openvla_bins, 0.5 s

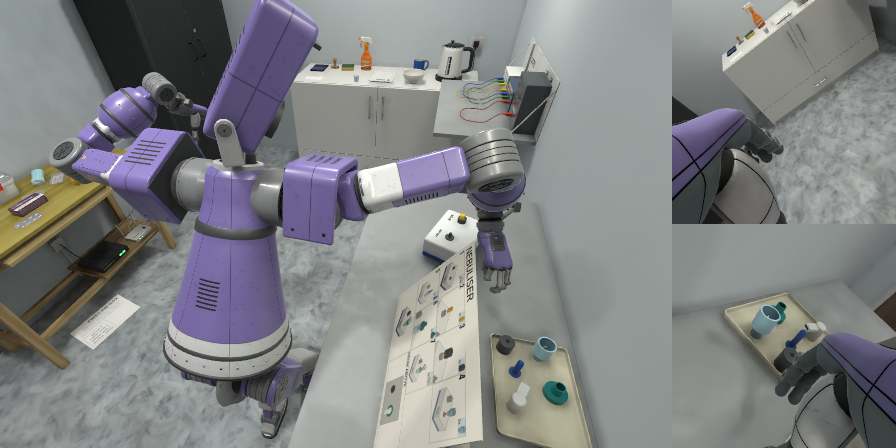R 419 146 896, 4 75 66, 6 66 -75, 49, tips 15 15 124, 24 78 125, 6 79 125, -10 40 66. L -449 -302 1143, 4 75 66, -29 64 -71, 96, tips 15 12 123, 21 -106 124, 4 -106 125, -13 -107 122. Base. Camera 814, -4 -75 -66

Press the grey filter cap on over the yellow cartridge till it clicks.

129 178 88 131 184 176 130 128 128 128 128 128 128 128 128 128 128 128 128 128 128 128 128 128 128 255 128 128 128 128 128 128 128 128 128 128 128 128 128 128 128
